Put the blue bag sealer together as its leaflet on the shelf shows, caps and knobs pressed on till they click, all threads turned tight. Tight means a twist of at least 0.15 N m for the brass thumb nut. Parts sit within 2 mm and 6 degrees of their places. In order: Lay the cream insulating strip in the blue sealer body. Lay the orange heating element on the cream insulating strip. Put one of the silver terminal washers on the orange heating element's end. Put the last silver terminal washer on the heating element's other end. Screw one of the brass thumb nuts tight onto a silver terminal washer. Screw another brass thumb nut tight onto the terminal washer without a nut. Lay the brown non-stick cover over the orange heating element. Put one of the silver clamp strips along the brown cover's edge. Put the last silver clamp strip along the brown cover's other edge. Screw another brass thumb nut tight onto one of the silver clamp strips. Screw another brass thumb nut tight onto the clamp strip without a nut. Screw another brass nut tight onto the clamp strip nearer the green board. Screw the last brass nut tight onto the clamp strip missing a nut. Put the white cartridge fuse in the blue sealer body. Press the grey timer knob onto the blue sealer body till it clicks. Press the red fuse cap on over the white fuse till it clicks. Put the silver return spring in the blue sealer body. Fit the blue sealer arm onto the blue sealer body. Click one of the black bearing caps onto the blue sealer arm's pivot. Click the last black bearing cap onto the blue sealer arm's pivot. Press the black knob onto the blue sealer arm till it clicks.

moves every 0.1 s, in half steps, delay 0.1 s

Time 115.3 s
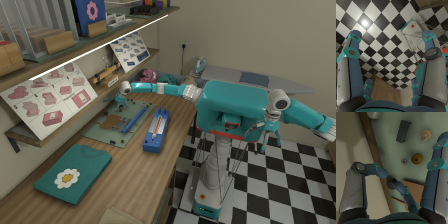C536 R404721573452586517522530407020t500482609i592500612m500515608r404500609e496689593 L613653415500600500405500531126t500573623i573500623m500427623r427500623e679632414

Ri503500497m500505503
Rr498500498
R499498502t500499501r498500498
R499502502498500499500r498500498
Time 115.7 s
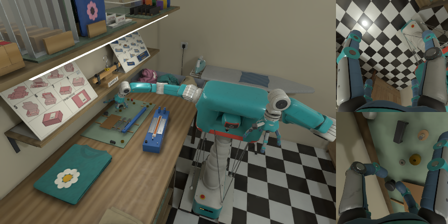C536 R404722573453587516522529407024t500481611i593500612m500518610r406500611e495689593 L613653415500600500405500531126t500573623i573500623m500427623r427500623e679632414

R499506502497500496500r498500498
R499512502496500491500
R496516503495502484500
R496524503490502469500r498500498
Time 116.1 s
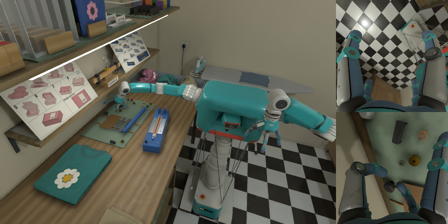C536 R404723573456589514523526406026t500480611i592500612m500520611r408500612e494689592 L613653415500600500405500531126t500573623i573500623m500427623r427500623e679632414

R495526502485500457500r498500498
R495522502486500456500
R497514501487500461500
R500514500490500469500r496500497
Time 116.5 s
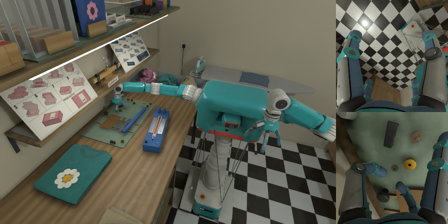C536 R403729574483598506528510405026t500480611i592500612m500520611r410500614e484684582 L613653415500600500405500531126t500573623i573500623m500427623r427500623e679632414

R502520501493500476500
R501524503496500486500
R501524503r497500497
R501516503r497500497
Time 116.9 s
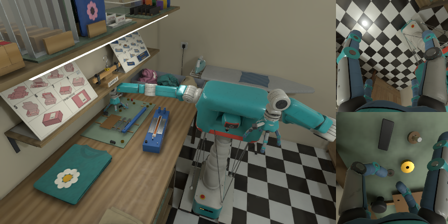C536 R403733573501600500529499404026t500480611i592500612m500520611r407500611e475680570 L613653415500600500405500531126t500573623i573500623m500427623r427500623e679632414

R501504503r497500497
Rr498500498
hold
hold
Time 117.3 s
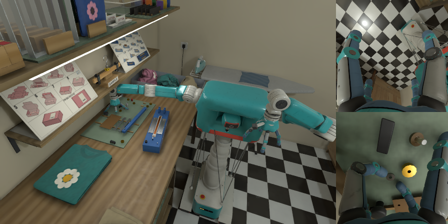C536 R404735574501600500529499404026t500480611i592500612m500520611r408500612e475681569 L613653415500600500405500531126t500573623i573500623m500427623r427500623e679632414

R499500502r498500498
R498502504r496500496
R498504504
R499506502
R500506500r495500495
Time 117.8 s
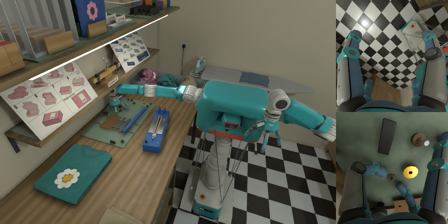C536 R403736574501600500529499404026t500480611i592500612m500520611r408500612e475681568 L613653415500600500405500531126t500573623i573500623m500427623r427500623e679632414

R502498501
Rr495500495
Rr495500495
Rr495500495
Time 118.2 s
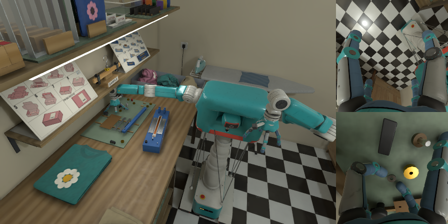C536 R403736574501600500529499404026t500480611i592500612m500520611r406500611e475681568 L613653415500600500405500531126t500573623i573500623m500427623r427500623e679632414

Rr496500496
Rr498500498
Rt500505500m500495500
hold
R500500500t500505500m500495500
Rt500504500m500495500
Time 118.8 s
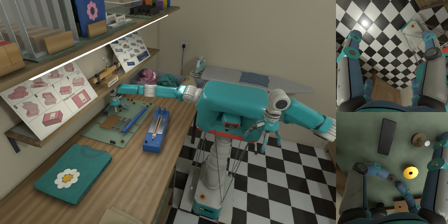C536 R403736574501600500529499404020t500484611i592500612m500517611r406500610e475681568 L613653415500600500405500531126t500573623i573500623m500427623r427500623e679632414

Rt500504500m500495500
Rt500504500m500495500
Rm500497500
R501502503t500501498m500497497r498500499
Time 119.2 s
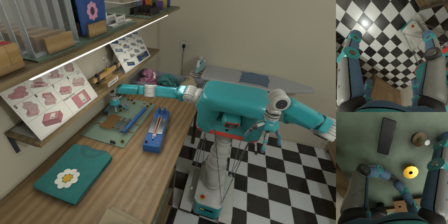C536 R403736574501600500529499404012t500488611i592500612m500513612r406500611e475681568 L613653415500600500405500531126t500573623i573500623m500427623r427500623e679632414

R501502503t500503497i501500500m500494495r501500501
Ri498500502r504500503
Ri496500503m500494497r505500504
Ri496500503r505500504
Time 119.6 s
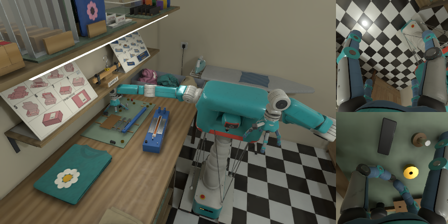C536 R403736574501600500529499404011t500488611i592500612m500512610r407500611e475681568 L613653415500600500405500531126t500573623i573500623m500427623r427500623e679632414

Ri496500503r505500504
Ri495500503r505500504
hold
Ri495500504r506500504
